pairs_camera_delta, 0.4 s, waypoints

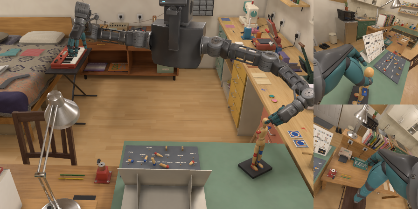R -415 -292 1586, 0 85 52, -28 50 -82, 96, tips 15 -12 123, 21 106 124, 4 106 125, -13 107 122. L 572 77 1490, -56 42 72, 58 -43 70, 25, tips 15 -19 124, 15 -74 126, 6 -43 74, -10 -40 66. Base. Camera 1186, 0 -85 -52

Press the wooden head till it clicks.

R: thumb thumb_x=+0 thumb_y=+0 thumb_z=+0 | L: position x=+7 y=-14 z=-8 rotation rx=-7.2 ry=+13.0 rz=-0.9 thumb thumb_x=+0 thumb_y=+0 thumb_z=+0 index index_x=+0 index_y=+0 index_z=+0 middle middle_x=+0 middle_y=+0 middle_z=+0 ring ring_x=+0 ring_y=+0 ring_z=+0 | base forward=+0 left=+0 turn_left=+0.0
